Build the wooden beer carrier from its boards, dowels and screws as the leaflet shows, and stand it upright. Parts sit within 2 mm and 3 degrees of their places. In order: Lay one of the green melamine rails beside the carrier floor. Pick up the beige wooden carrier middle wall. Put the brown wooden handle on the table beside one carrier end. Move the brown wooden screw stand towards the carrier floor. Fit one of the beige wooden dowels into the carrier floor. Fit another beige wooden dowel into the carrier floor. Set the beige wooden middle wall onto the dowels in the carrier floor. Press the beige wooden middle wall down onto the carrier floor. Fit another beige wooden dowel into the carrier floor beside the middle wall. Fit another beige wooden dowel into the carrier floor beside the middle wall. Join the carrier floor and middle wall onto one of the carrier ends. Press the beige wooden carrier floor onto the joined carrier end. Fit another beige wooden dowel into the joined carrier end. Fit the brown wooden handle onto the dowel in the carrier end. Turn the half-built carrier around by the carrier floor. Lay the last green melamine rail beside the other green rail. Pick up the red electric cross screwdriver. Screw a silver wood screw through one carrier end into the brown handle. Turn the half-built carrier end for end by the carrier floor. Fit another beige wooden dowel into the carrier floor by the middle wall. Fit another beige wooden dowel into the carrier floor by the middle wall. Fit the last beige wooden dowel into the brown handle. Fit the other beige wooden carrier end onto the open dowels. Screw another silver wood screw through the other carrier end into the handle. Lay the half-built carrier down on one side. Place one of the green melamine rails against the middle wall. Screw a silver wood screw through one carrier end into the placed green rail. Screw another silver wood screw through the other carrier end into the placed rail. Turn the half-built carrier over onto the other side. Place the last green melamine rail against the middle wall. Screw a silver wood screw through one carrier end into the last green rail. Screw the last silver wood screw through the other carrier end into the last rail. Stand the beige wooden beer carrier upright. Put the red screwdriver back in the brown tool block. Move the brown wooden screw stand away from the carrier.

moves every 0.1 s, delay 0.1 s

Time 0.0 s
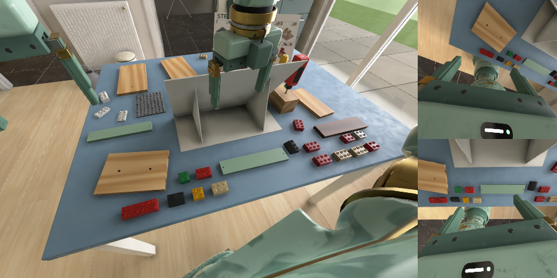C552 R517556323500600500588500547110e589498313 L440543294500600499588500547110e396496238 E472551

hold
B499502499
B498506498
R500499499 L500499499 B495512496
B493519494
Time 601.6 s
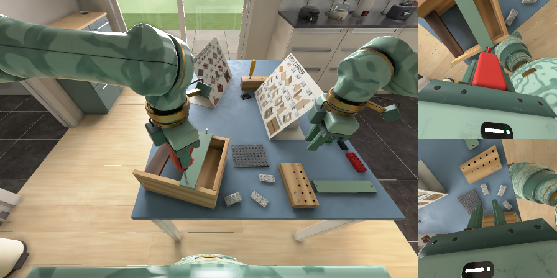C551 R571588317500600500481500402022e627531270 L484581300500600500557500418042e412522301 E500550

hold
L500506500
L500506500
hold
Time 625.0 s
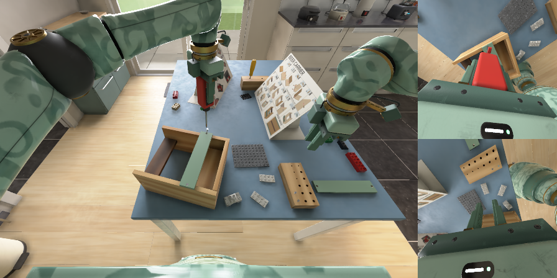C551 R571588317500600500481500402022e627531270 L498578355501600500557500418042e444529307 E500550

L501505500
L500503499
L500503499
L499504499
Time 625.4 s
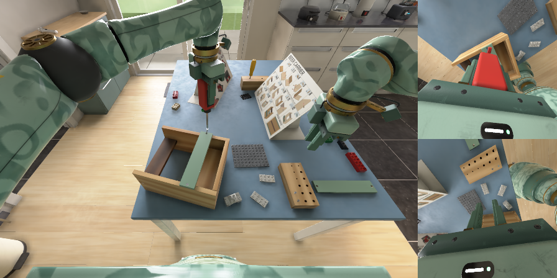C551 R571588317500600500481500402022e627531270 L499580356501600500557499418042e445531307 E500550

L498505498
L497506498
L497506498
L497507498
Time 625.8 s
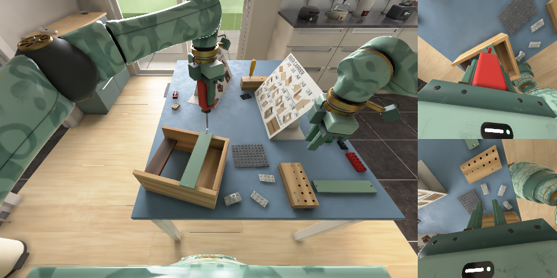C551 R571588317500600500481500402022e627531271 L498580356502600501557499418042e443531308 E500550

hold
hold
L498508499
hold
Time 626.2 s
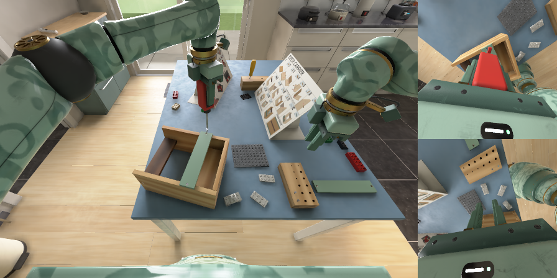C551 R571588317500600500481500402022e627531271 L498580355502600501557499418042e443531308 E500550

L498509499
hold
hold
hold
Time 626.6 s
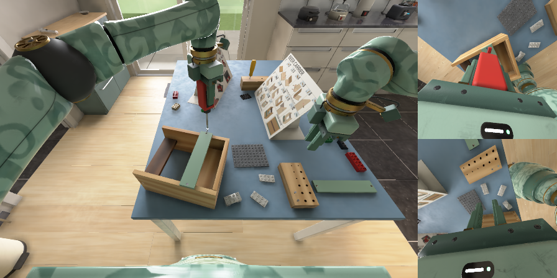C551 R571588317500600500481500402022e627531271 L498580356503600501557499418042e443531308 E500550

hold
L498508499
L498506499
hold
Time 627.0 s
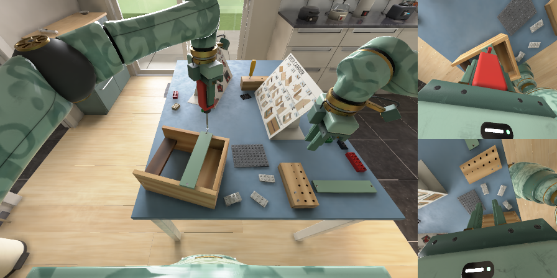C551 R571588317500600500481500402022e627531271 L498580356503600501557499418042e443531308 E500550

L497507499
hold
hold
L498508499
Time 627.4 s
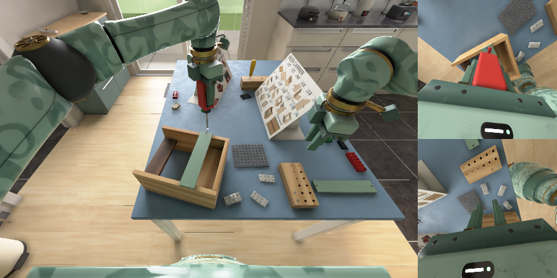C551 R571588317500600500481500402022e627531271 L498580356503600501557499418042e443531308 E500550

hold
hold
hold
L498505499
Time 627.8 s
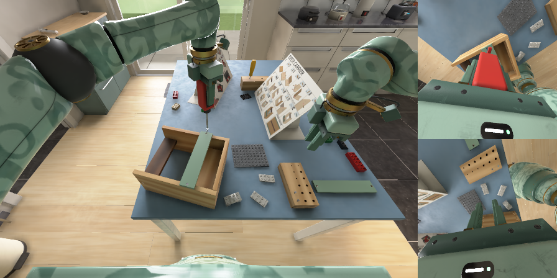C551 R571588317500600500481500402022e627531271 L498580356502600501557499418042e443531308 E500550

L498502499
L497501499
L497501498
L497502498
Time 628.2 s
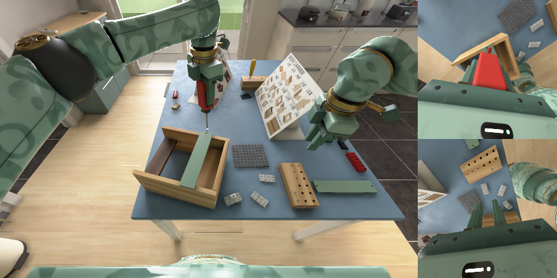C551 R571588317500600500481500402022e627531270 L498580355502600500557499418042e443531307 E500550

L499502499
L500503499
hold
L500504500
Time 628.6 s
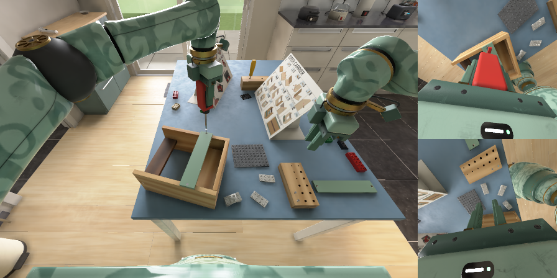C551 R571588317500600500481500402022e627531271 L497581355501600500557499418042e443531307 E500550

hold
L499505500
hold
hold
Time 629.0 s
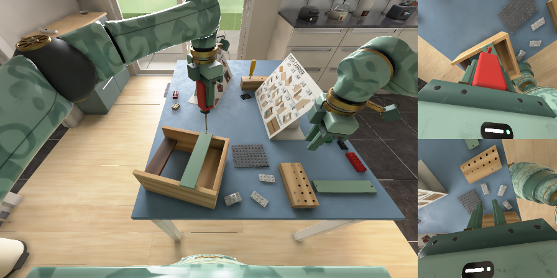C551 R571588317500600500481500402022e627531271 L498581355501600500557499418042e443531308 E500550

L499506500
hold
hold
L499507501
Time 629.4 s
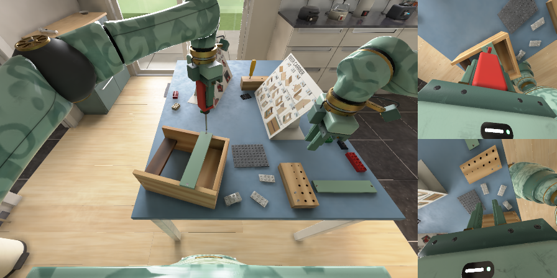C551 R571588317500600500481500402022e627531271 L497581355501600499557499418042e443531308 E500550

hold
hold
hold
hold
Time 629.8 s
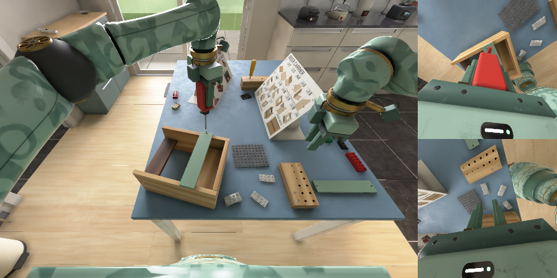C551 R571588317500600500481500402022e627531271 L497581355501600499557499418042e443531308 E500550

L501504500
L501507500
L500509501
L500510501
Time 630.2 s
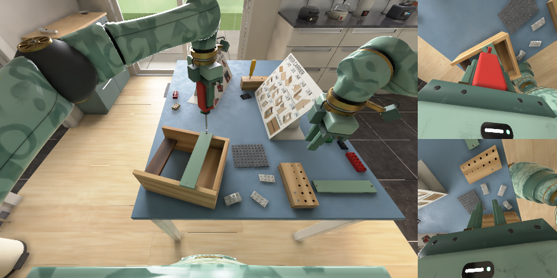C551 R571588317500600500481500402022e627531271 L498581355501600500557499418042e443531308 E500550

L500511501
hold
L499512500
L499512500
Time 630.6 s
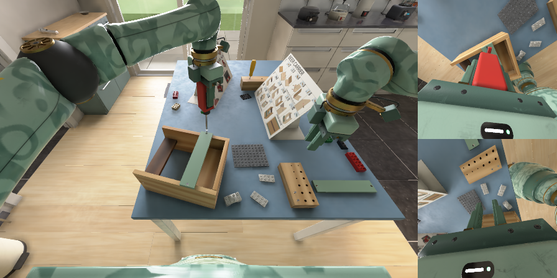C551 R571588317500600500481500402022e627531271 L498582355501600500557499418042e444532308 E500550

L499513501
hold
hold
hold
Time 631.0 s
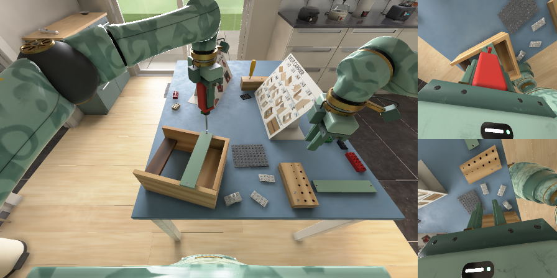C550 R571588317500600500481500402022e627531271 L498582355501600500557499418042e444532308 E500550

L499512501
L499512501
L499512501
L500512501
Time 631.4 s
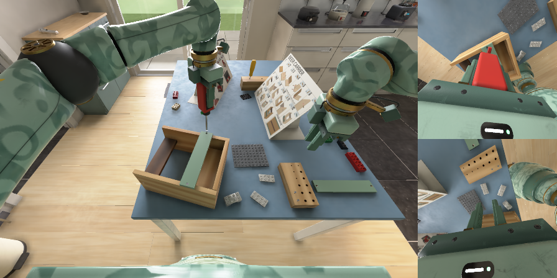C550 R571588317500600500481500402022e627531271 L498582355501600500558499418042e444532308 E500550

hold
L499512501
hold
L499512501
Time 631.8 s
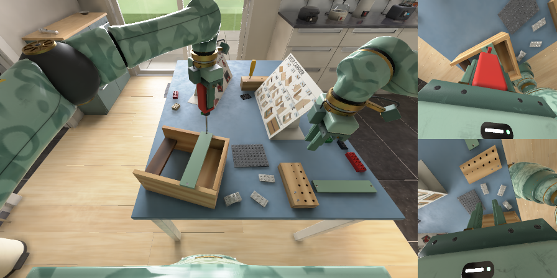C550 R571588317500600500481500402022e627531271 L498583355501600500558499418042e444532308 E500550

hold
hold
hold
L499511501
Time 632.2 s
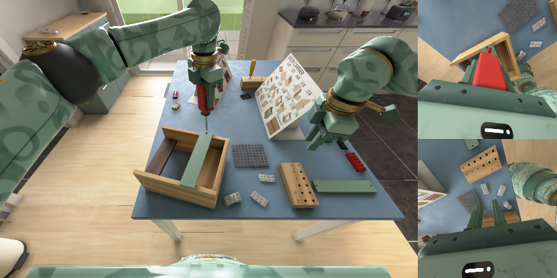C551 R571588317500600500481500402022e627531271 L498583355501600499558499418042e444533308 E500550

L499511500
L499511500
L500511501
L500511501
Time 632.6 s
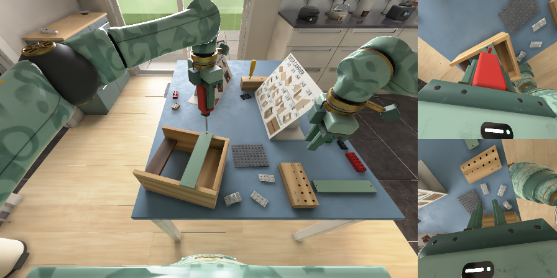C551 R571588317500600500481500402022e627531271 L498584355501600500558499418042e443533308 E500550

hold
L499511501
L499511501
hold
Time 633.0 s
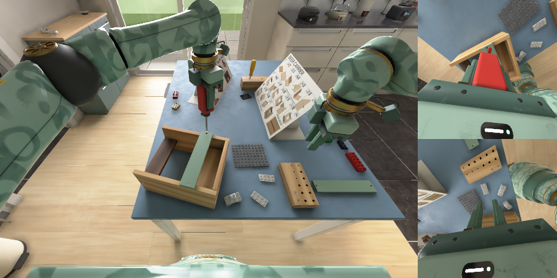C550 R571588317500600500481500402022e627531271 L498584355501600500558499418042e444533308 E500550

hold
L499511501
hold
L499511501
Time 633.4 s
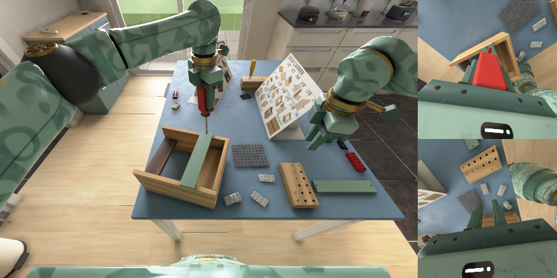C551 R571588317500600500481500402022e627531271 L498584355501600499558499418042e444533308 E500550

hold
L500511501
hold
L499511500
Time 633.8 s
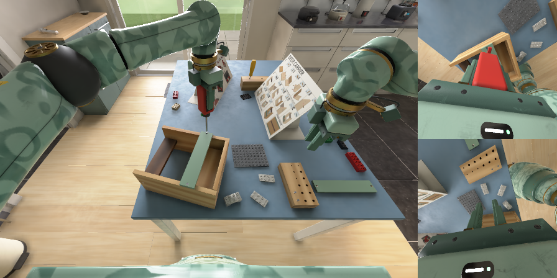C551 R571588317500600500481500402022e627531271 L498584355501600499558499419042e444533308 E500550

L499511500
L499511501
hold
L500511501
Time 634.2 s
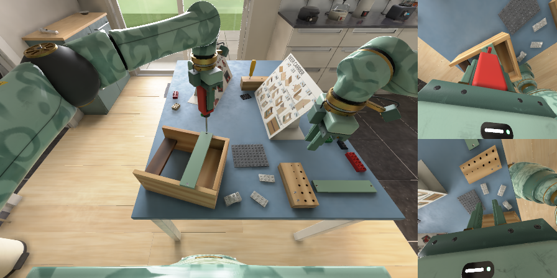C550 R571588317500600500481500402022e627531271 L498585355501600500558499419042e443533308 E500550

hold
L499512501
hold
hold
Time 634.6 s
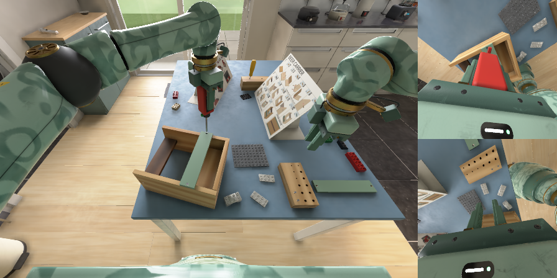C550 R571588317500600500481500402022e627531271 L498585355501600500558499419042e444534308 E500550

hold
L500512501
hold
hold
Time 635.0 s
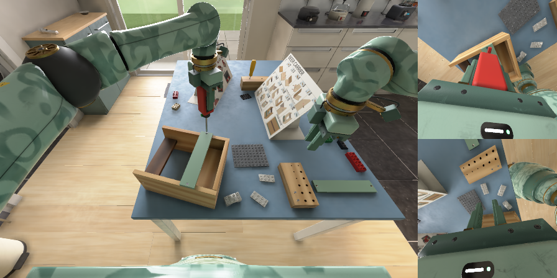C550 R571588317500600500481500402022e627531271 L498585355501600499558499419042e444534308 E500550

L499512501
hold
hold
L500512501
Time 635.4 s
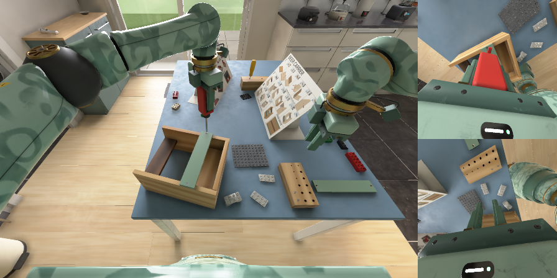C550 R571588317500600500481500402022e627531271 L498585355501600499558499419042e444534308 E500550

hold
L499512500
L499512500
L499512501
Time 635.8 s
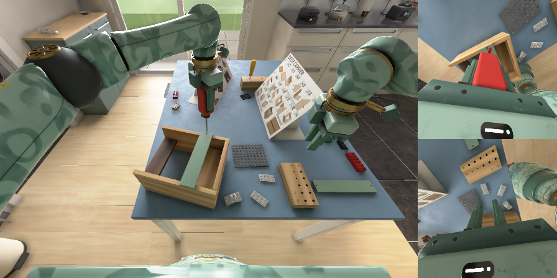C550 R571588317500600500481500402022e627531271 L498586355501600500558499419042e443534308 E500550

hold
L500513501
hold
hold
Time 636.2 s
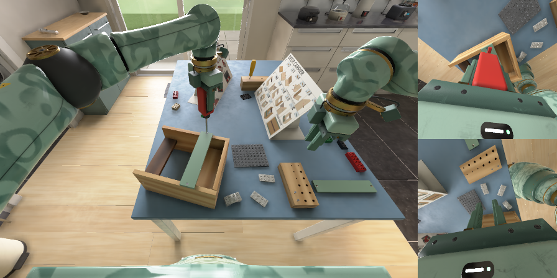C550 R571588317500600500481500402022e627531271 L498586355501600500558499419042e444534308 E500550

hold
L499513501
hold
hold
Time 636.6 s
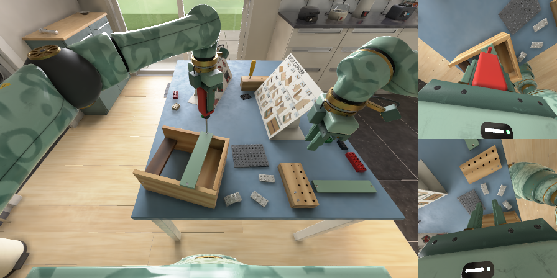C550 R571588317500600500481500402022e627531271 L498586355501600500558499419042e443534308 E500550

L499513501
hold
L500513501
L500513501
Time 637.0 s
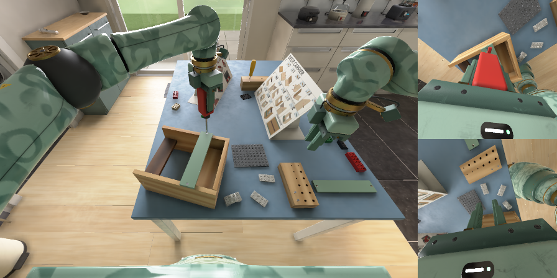C550 R571588317500600500481500402022e627531271 L498586355501600500558499419042e443534308 E500550

hold
L499513501
hold
hold
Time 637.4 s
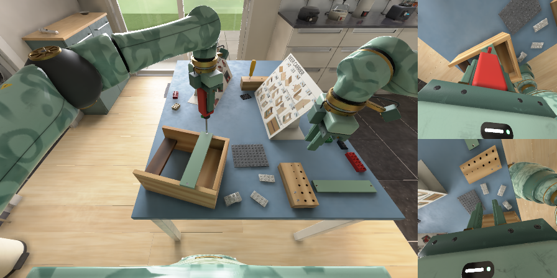C550 R571588317500600500481500402022e627531271 L498586355501600500559499419042e443535308 E500550

hold
hold
hold
hold
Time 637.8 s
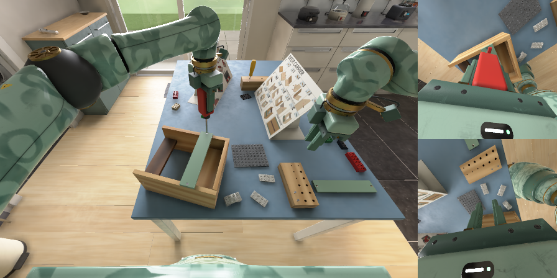C550 R571588317500600500481500402022e627531271 L498587355501600500559499419042e443535308 E500550

L500513501
hold
hold
L499513501
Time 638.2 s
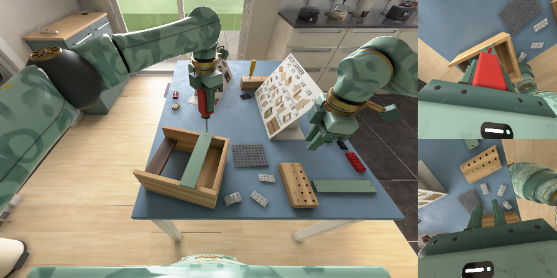C550 R571588317500600500481500402022e627531271 L498587356501600500559499419042e444535308 E500550

hold
hold
hold
hold
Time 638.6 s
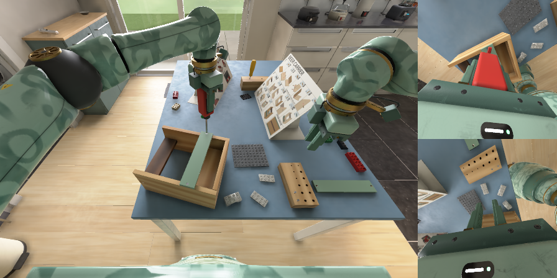C550 R571588317500600500481500402022e627531271 L498587356501600500559499419042e444535308 E500550

hold
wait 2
L499502501
L498490500
L490478495500500500500
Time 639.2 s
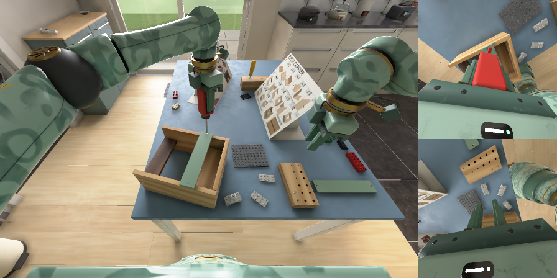C551 R571588317500600500481500402022e627531271 L498586355501600499558499418042e443534308 E500550

L480469488501494500500
L468475479500490500500
L460485475499488500500
L455491474499487500500
